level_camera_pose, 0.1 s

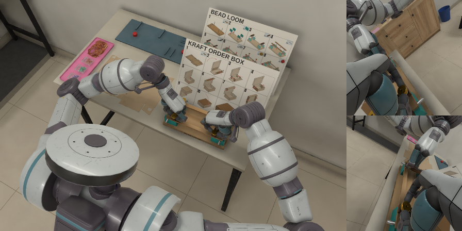R 123 1186 646, 1 100 -2, -78 2 62, 8, tips 24 38 133, 26 79 135, 9 54 82. L -48 1187 734, 1 100 0, -79 0 62, 7, tips 25 -39 133, 26 -79 135, 9 -54 82. Base. Camera 2068, -4 85 53, 100 5 0
R531796411501600498422502562008t500500500i500500500m500500500 L488797433501600500421500562007t500500500i500500500m500500500 B500500500

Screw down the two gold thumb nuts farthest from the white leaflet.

R531797411500600500450500587000t501505498i501496499m500500499 L488797433500600500450500587000t500496498i500504498m500500499
